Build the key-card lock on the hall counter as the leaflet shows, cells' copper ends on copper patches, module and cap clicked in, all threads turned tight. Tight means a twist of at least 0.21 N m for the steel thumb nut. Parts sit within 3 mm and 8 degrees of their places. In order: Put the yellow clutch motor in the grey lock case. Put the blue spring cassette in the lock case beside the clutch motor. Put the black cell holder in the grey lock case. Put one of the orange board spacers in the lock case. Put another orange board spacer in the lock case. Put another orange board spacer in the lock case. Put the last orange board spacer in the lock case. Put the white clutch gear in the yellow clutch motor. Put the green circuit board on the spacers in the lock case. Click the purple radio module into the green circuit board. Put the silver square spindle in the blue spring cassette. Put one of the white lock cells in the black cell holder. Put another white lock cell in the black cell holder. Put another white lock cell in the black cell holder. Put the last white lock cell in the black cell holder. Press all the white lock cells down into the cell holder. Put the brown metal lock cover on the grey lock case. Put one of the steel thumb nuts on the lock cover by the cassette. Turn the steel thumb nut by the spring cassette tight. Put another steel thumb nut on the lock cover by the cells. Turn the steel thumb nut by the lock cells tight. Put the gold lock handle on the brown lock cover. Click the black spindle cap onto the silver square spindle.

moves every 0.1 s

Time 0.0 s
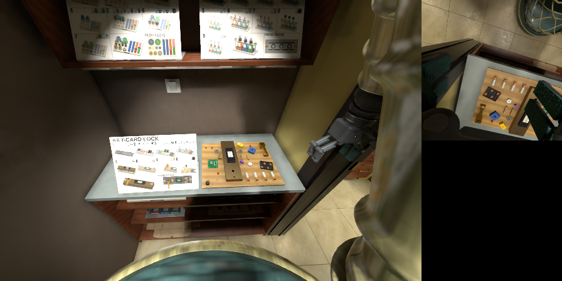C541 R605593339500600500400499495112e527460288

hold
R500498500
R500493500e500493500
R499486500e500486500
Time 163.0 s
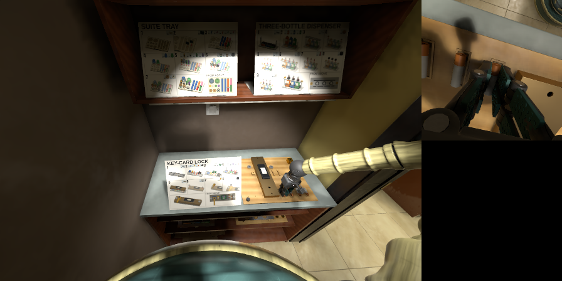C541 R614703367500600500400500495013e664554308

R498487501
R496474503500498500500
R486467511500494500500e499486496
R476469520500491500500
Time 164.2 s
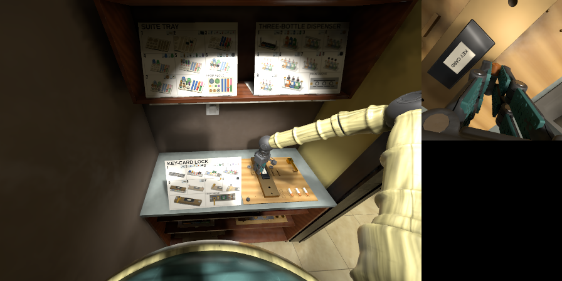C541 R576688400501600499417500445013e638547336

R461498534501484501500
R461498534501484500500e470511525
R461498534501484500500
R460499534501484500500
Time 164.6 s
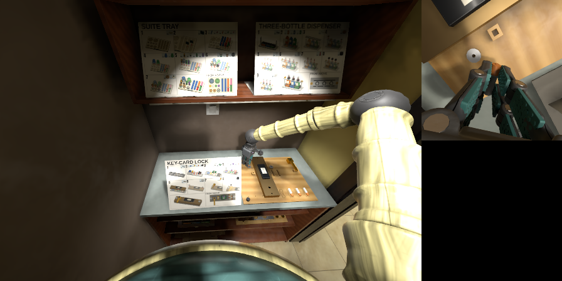C541 R559687415500600499433500426013e624551347

R458498533501484500500
R457498531500484500500e466514521
R456498525500483500500e469515518
R453498519501482501500e468510516
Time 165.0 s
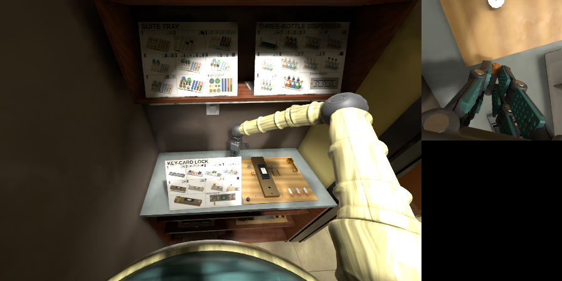C541 R540687427501600499454499411013e608557357

R451498510501482501500e467507515
R449498502501482500500e469507513
R449499493501483500500
R449498487500483500500
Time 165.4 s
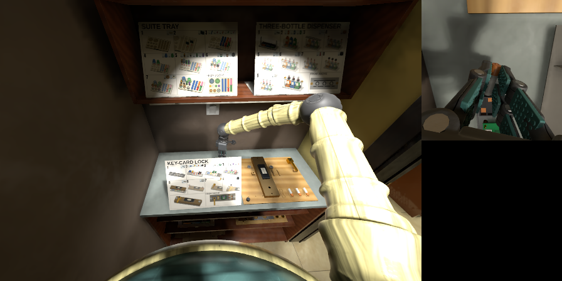C541 R521687428500600500476500403013e594560363

R451499483500484500500e472500508
R452502482500485500500e474504507
R458513484500486501500
R466524487500489501500
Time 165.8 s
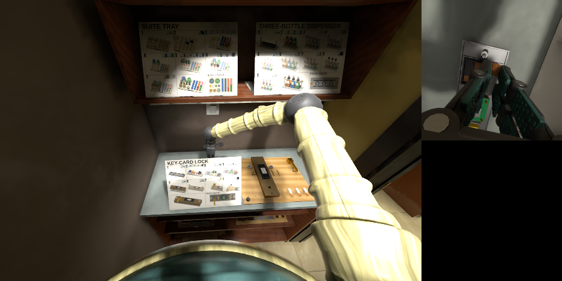C541 R498690420500600500501500400013e582561366

R479528492500493500500
R491524497
R498514499
hold
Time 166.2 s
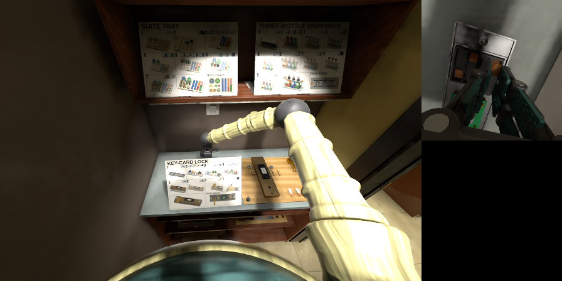C541 R494699418501600500505500400013e575567368

hold
R500499500
Re503504500
R500501500
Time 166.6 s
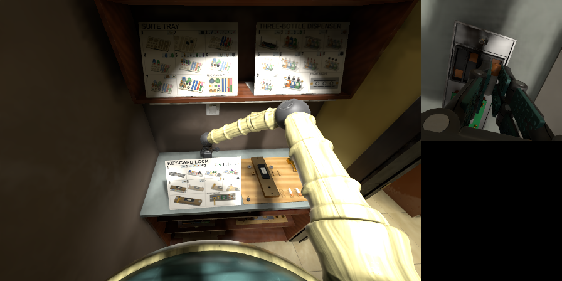C541 R495699418501600500505500400013e576568368

R501502499
R500503499
R500503499
R500504500
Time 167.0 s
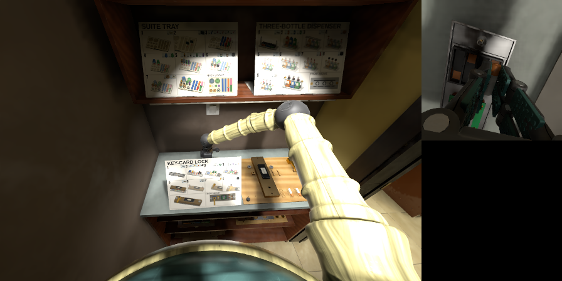C541 R495700418501600500505500400013e576569368

R500504500
R500504500
R499503500
hold
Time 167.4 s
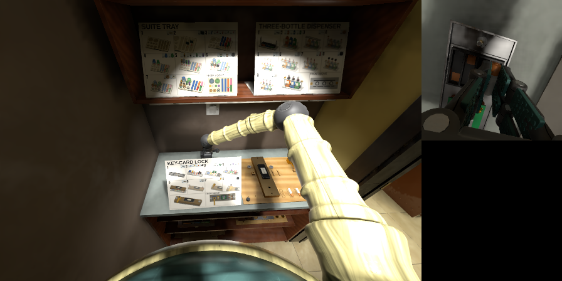C541 R495701418501600500505500400013e575570368

hold
R500500500
hold
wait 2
R500500500500500500510
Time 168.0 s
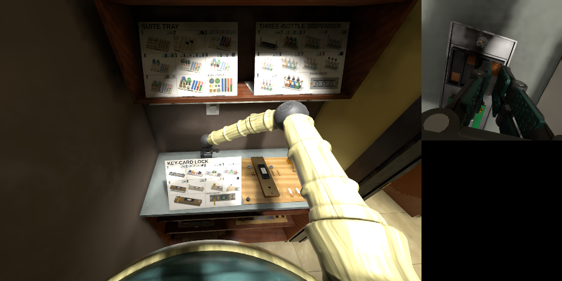C541 R495701418501600500505500400013e575570368

R500500500500500500505
hold
hold
hold
hold
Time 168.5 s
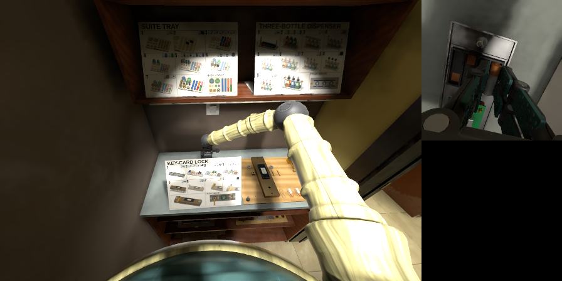C541 R495701418501600500505500400018e575570368

R500488500
R503476500
R517469501e522479494
R532472501500500500540e534482491
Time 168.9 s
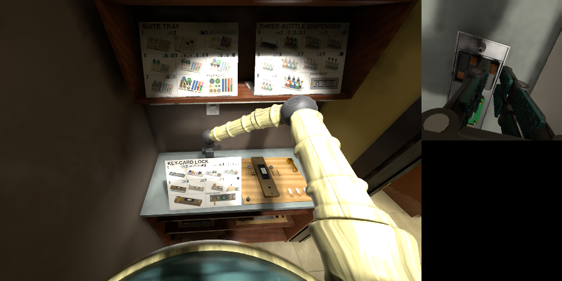C541 R500691419501600500505500400018e580564367

R544482504500500501540
R551495505499499500540
R553500505499500500523e539498488
R551500504e538499487
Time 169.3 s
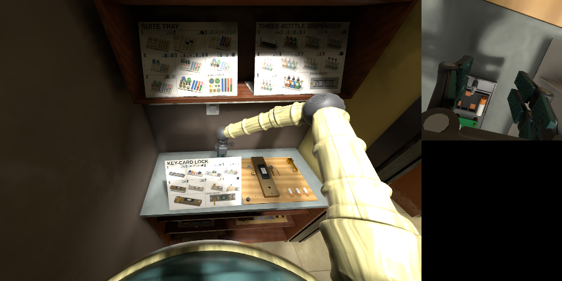C541 R519688420500600500506500400065e596560362

R552500504e535500487
R552500504e534501486
R552500504e534501485
R552501502e534499483
